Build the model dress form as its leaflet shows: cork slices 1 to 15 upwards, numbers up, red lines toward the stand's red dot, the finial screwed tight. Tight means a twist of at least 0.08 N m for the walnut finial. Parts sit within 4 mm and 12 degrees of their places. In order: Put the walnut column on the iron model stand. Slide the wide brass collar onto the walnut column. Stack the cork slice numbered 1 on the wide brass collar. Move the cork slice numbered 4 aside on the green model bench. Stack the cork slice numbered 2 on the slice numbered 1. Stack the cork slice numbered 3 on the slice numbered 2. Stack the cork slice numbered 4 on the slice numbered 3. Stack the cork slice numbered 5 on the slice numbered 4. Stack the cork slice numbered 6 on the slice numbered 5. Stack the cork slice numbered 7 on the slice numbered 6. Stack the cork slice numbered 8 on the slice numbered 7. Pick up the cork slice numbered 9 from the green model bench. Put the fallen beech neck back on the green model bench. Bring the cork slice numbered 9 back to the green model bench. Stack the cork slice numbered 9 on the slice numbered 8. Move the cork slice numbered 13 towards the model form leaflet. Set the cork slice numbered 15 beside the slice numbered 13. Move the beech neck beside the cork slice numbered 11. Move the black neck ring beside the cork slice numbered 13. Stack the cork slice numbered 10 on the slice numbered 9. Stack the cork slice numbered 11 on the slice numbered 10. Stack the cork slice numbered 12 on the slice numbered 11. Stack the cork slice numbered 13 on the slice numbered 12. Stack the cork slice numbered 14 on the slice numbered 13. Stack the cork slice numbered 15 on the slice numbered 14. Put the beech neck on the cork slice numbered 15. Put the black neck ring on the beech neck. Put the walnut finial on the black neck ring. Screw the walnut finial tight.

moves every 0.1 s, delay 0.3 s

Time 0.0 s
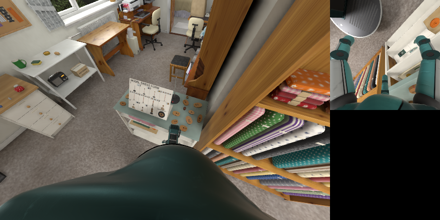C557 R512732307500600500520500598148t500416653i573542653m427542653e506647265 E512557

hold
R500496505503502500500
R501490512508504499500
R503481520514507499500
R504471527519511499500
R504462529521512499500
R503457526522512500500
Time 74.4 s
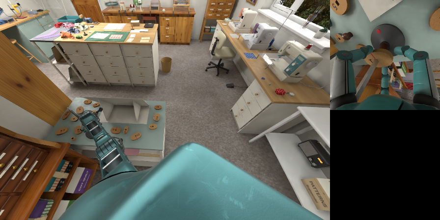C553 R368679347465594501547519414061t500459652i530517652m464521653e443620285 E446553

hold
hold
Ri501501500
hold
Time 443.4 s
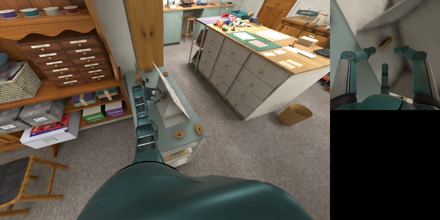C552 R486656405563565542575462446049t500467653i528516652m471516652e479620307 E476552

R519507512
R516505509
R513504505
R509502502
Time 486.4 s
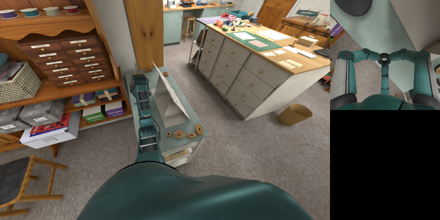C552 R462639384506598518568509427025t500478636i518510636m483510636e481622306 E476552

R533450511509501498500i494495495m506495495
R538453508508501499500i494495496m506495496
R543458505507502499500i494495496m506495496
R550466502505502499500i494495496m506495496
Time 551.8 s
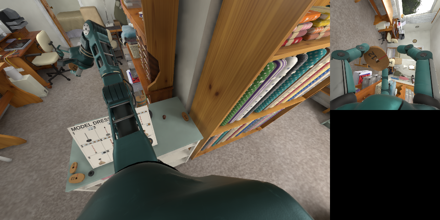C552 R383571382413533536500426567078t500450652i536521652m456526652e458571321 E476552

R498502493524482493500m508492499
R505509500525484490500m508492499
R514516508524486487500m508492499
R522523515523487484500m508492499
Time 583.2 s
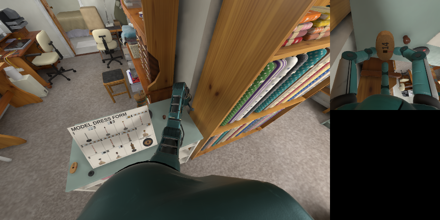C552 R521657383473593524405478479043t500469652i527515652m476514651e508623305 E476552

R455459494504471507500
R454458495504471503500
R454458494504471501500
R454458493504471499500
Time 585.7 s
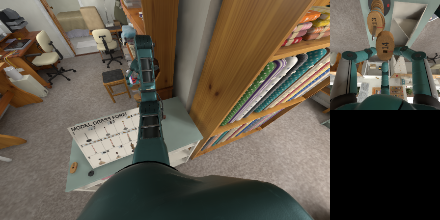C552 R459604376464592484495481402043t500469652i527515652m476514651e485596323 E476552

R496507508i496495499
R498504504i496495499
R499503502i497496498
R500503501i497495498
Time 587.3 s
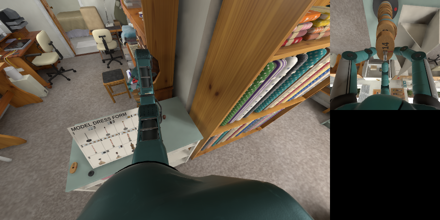C552 R455621383464592484495481402043t500469652i527516652m476514651e483600321 E476552

R500508500i497495499
R500505500i497495499
Ri497495499
Ri497495499
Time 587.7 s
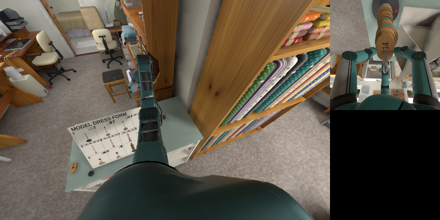C552 R455627383464592484495481402043t500469652i527516652m476514651e484604319 E476552

Ri497495499
Ri497495499
Ri497495499
Rt500503499i498496499
Rt500501500i499499500
Rt500499500i501500500
Rt500499500i501501500m499501500
Rt500498500i502501500m498501500
Rt500498500i502501500m497502500
Rt500497500i503502500m497502500
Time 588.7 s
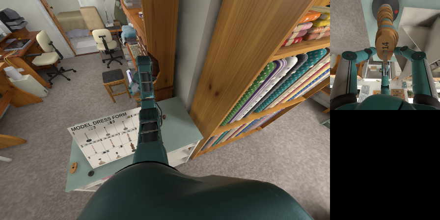C552 R455627383464592484495481402044t500468652i528516653m476514651e484604319 E476552

Rt500499500
Ri503502500
Rm498501501
Rt500499500i501500500m497502501
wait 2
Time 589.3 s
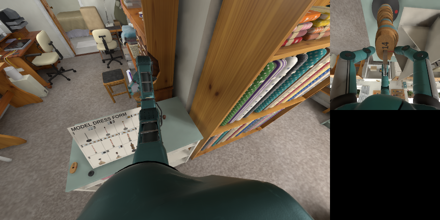C552 R455627383464592484495481402052t500465653i531518653m473516651e484604319 E476552

hold
R500497500t500498500i501501500m497502501
R500494500
R500490500m498501500
R500488499
R500479500
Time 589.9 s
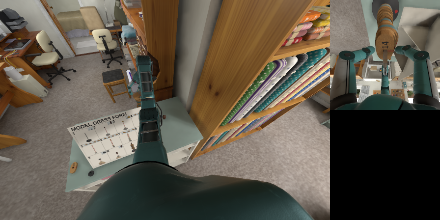C552 R455627383464592484495481402057t500463653i532519653m469518652e484604319 E476552

R500470500
R500466500
R498468499499502500500t500503500i497499500m502499500
R485477498495509504500i497498499
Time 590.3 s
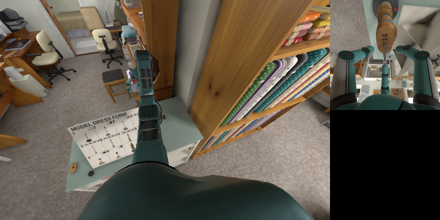C552 R455619383464592484495481402059t500462653i533519653m468519652e483601320 E476552

R469487496489517508500t500505499i494496499m506497499
R458495495486522510500t500502500i498499500m502499500
R454498496486525510500t500503499i497498499m503498499
R451500496486526510500t500500501i501500501m500500501
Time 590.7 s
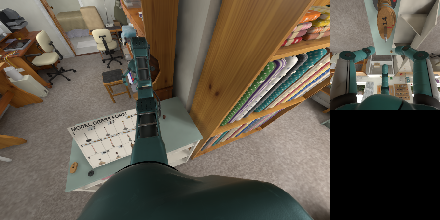C552 R450608383459589483487476404054t500465652i530518652m469518652e482593324 E476552

R450500496486526510500
R449502495486526510500
R448503495486527509500
R446504495486527508500
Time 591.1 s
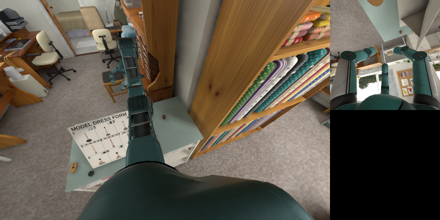C552 R430607381440578484460453422049t500467652i528516652m472516652e474589323 E476552

R446505494486527508500
R446507491486527507500
R446508488487528507500
R446509484487528506500
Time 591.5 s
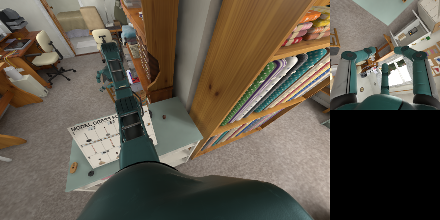C552 R407608379426567495442433453050t500466653i529517653m471517653e464588320 E476552

R446511480487528506500
R447513476487528506500
R448515472487528506500
R452517467487528505500
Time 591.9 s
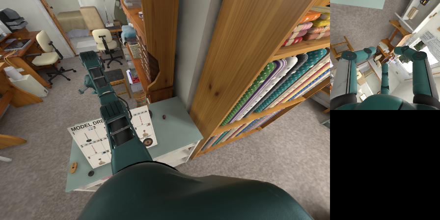C552 R384611373422561514438422493050t500467653i529517653m471517653e452588314 E476552

R456519463487528505500
R460521459487527505500
R464522456487527505500
R470524453486527505500
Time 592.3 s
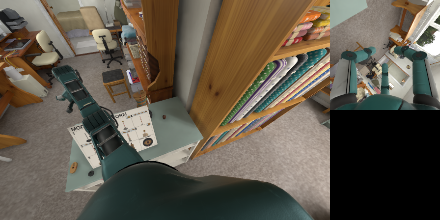C552 R362618361427559534450420532050t500467653i529517653m471517653e440591304 E476552

R476526451486526505500
R482529450486526505500
R487530449486527505500
R494532449486527504500
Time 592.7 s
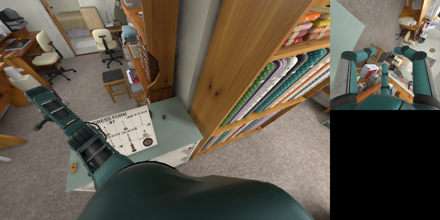C552 R348628342440563549475426563050t500467653i529517653m471517653e431596290 E476552

R499533450486527504500
R505535452485527504500
R509536454485527504500
R514536456485527503500
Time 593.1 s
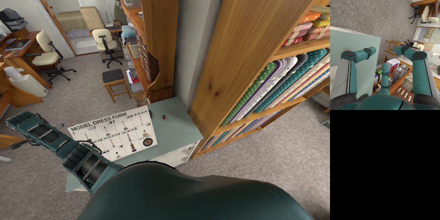C552 R344642321457571556508441580050t500467653i529517653m471517653e428606277 E476552

R517536458485527503500
R520537462485527503500
R521537466486527503500
R519531474488523503500
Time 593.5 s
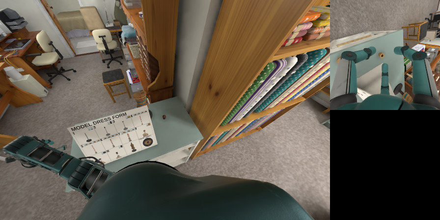C552 R348657301476581553543460581050t500467653i529517653m471517653e431617265 E476552

R516524482491517502500
R511517490494511501500
R506511495497506500500
R502506498
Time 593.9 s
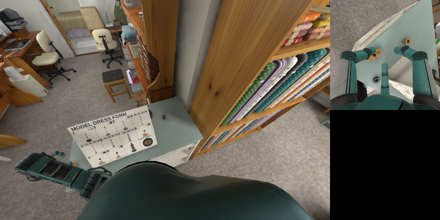C552 R357672287490590543572477566050t500467653i529517653m471517653e438627259 E476552

hold
R500501500500500500500
hold
hold
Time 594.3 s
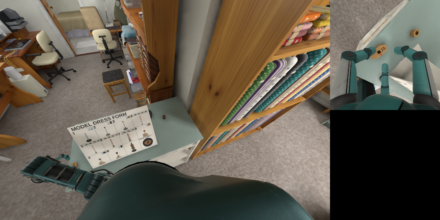C552 R359676285493591540577479560050t500467653i529517653m471517653e440629257 E476552

hold
R500507502
R499515504500499500500
R499519505
R499518505500499501500
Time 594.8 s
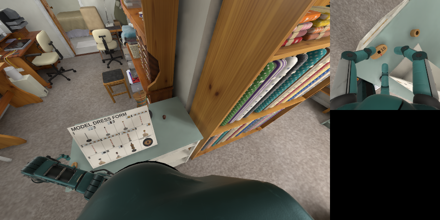C552 R359677285493591540577479560050t500467653i529517653m471517653e440629257 E476552

R500515504
R500511503
R500506502
R500504501
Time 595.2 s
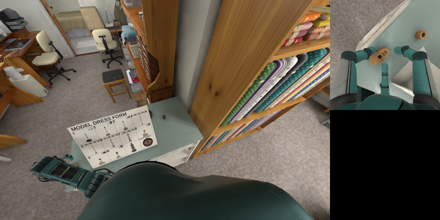C552 R359685287492591540576480561050t500467653i529517653m471517653e441629258 E476552

hold
hold
Rt500504500i497498500m503498500
Rt500509500i492495500m508495500
Rt500502499i498499499m502499499
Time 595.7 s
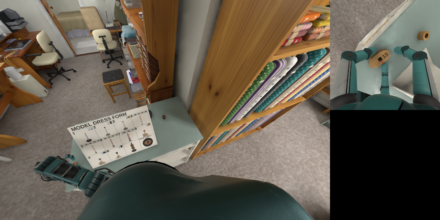C552 R358687288492591540576480561050t500467653i529517653m471517653e440629259 E476552

Rt500505498i493496497m507496497
R500500500t500505499i494497498m506496498
R500496500t500505499i495497499m505497499
R500492500
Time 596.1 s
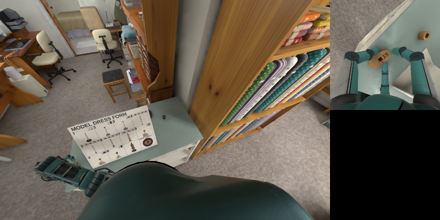C552 R359687288492591540576480561039t500472652i524514652m476514652e441629258 E476552

R500487500t500503499i501500500m503498499
R500483500
R500481500
R500483500
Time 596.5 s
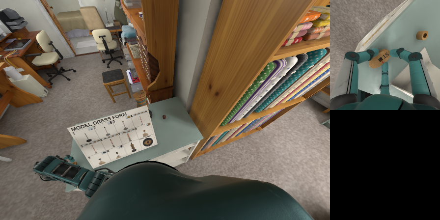C552 R359685288492591540576480562033t500474652i519511651m477513652e441629258 E476552

R500487500
R500492500
R500496500
R500498500
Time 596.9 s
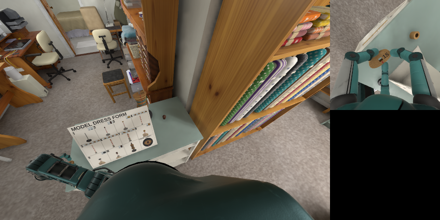C552 R359678288492591540576480562034t500474652i520511651m477513652e440629258 E476552

hold
hold
hold
R497492510500503499500
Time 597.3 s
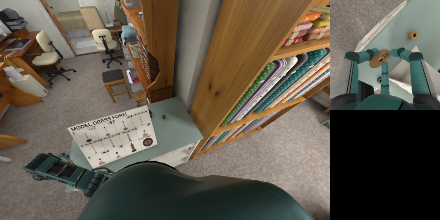C552 R359676288492591540576480561034t500474652i520511651m477513652e440629259 E476552

R494482521500507499500
R491469533501511500500
R490461540502515500500
R491454543504516500500
R494452540506516500500
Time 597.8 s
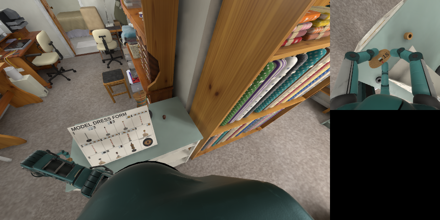C552 R358672292495591541579479558034t500474652i520511651m477513652e437626261 E476552

R498450537508516501500
R501449535510516502500
R507449534511517502500
R514451534511518503500
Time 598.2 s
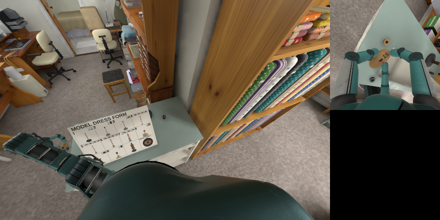C552 R354654309504589545590477537034t500474652i520511651m477513652e428613268 E476552

R522456536510518503500
R529462538508518503500
R537469539505517503500
R542475538503516502500
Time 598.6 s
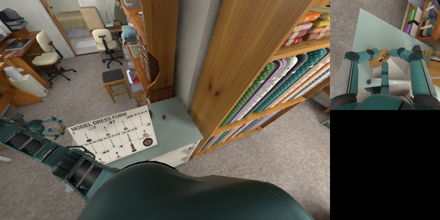C552 R358632325514582556597477510034t500474652i520511651m477513652e424604272 E476552

R546481538500516502500
R548484537499515502500
R550488536498514502500
R552490534496514502500
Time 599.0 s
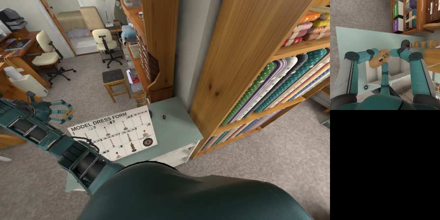C552 R373618341525578557597481484034t500474652i520511651m477513652e427602279 E476552

R554492532495513502500
R555493530495512502500
R556494527495511502500
R557494525495510503500
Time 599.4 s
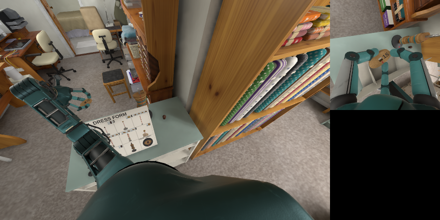C552 R394613356533581548592484464034t500474652i520511651m477513652e434602290 E476552

R559494523494509503500
R560495522494509502500
R560495520494508503500
R558496517494507503500
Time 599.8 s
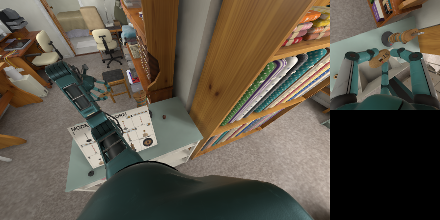C552 R419610368537586536585484450034t500474652i520511651m477513652e445602302 E476552

R550496513495506502500
R538497509496504502500
R524498506498502501500
R513499505499501500500
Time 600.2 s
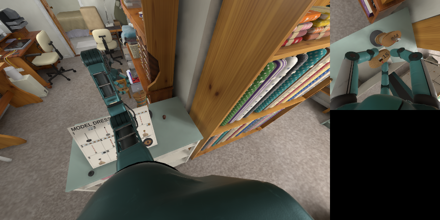C552 R444608376536590523580483442034t500474652i520511651m477513652e459601312 E476552

R505500503
hold
R500500500
hold
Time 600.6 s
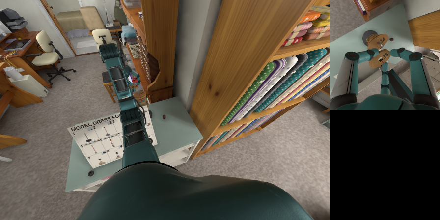C552 R456607379535592518578482440034t500474652i520511651m477513652e466600316 E476552

hold
R503500505
R506501510
R508502512
R508503512
R506503509501500500500
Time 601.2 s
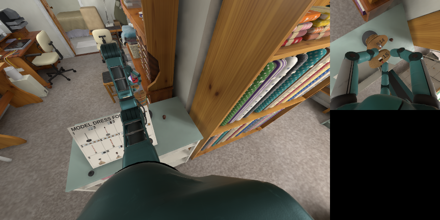C552 R457607380536592519578482440034t500474652i520511651m477513652e467599317 E476552

R504502506
R502501503
R501501501
R500503500
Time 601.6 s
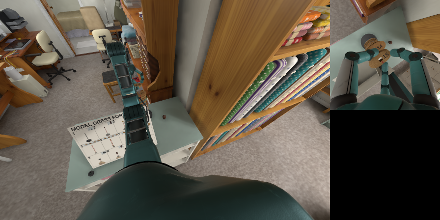C552 R460608385536592519578482439034t500474652i520511651m477513652e469598318 E476552

R500505500
R500507500
R500509500
R500510500
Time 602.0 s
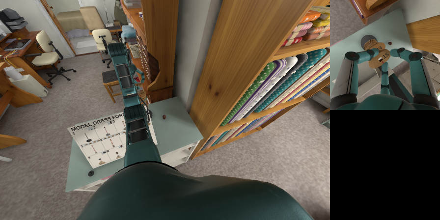C552 R460609386536591519578482439034t500474652i520511651m477513652e469598318 E476552

R500512500
R500514500
R500516500
R500516500
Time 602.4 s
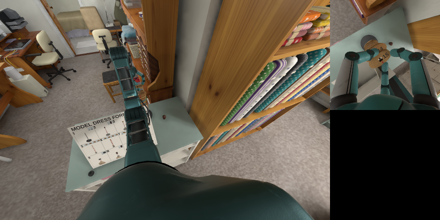C552 R460613386536591519578482439034t500474652i520511651m477513652e470601317 E476552

R500515500
R500512500
R500510500
R500507500
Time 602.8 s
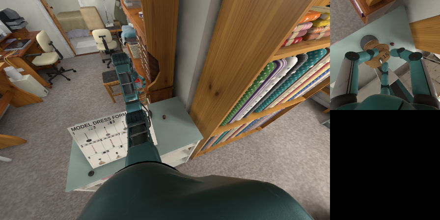C552 R460620386536591519578482439034t500474652i520511651m477513652e470605315 E476552

R500504500
R500502500
hold
hold
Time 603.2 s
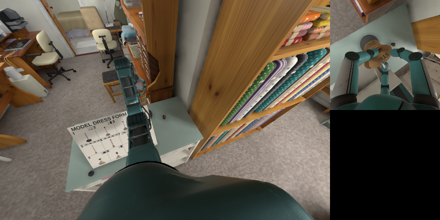C552 R460624386536591519578482439034t500474652i520511651m477513652e471607314 E476552

Rt500502499m503498499
Rt500501500m501499500
Rt500499500m499500500
Rt500499500i501501500m499501500
Rt500498500i502501500m498501500
Rt500497500i503502500m498501500
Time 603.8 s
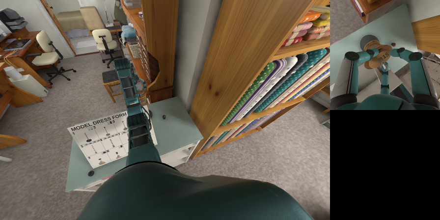C552 R460624386536591519578482439035t500473652i520511651m476514653e471608314 E476552

Rm497502500
Ri502501500
Ri503502501m499501500
Ri503502501
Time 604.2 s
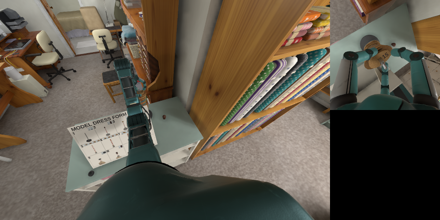C552 R460624386536591519578482439040t500470653i522513651m475515652e471608314 E476552

Rt500499500
Ri502501501
hold
Rt500498500i503502501m499501500
R500497500
R500494500i502501500
R500491500
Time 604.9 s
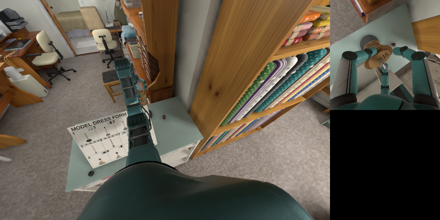C552 R460624386536591519578482439046t500469653i526515652m473516652e471608314 E476552

R500486500
R500470500
R497457499499499500500t500503500i498499500m502499500
R479469497498496498500t500503499i496498499m504498499
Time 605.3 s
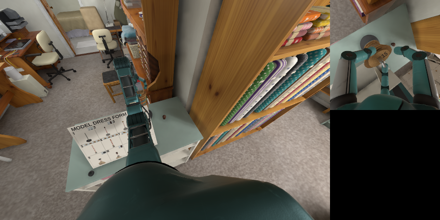C552 R460622386536591519578482439049t500467653i529517653m472516652e471606314 E476552

R459492495496494496500t500505498i494496498m506496498
R446507492497492496500t500501500i499500500m501500500
R442512490498491496500t500503500i497498499m503498499
R443514487499490496500t500499501i501501501m498501501
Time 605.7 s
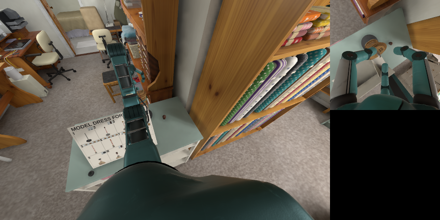C552 R457609385536591519579481442046t500469652i527516652m473515652e467597318 E476552

R445514485500490497500
R446515483501490498500
R446515481502490498500
R446516479503489498500
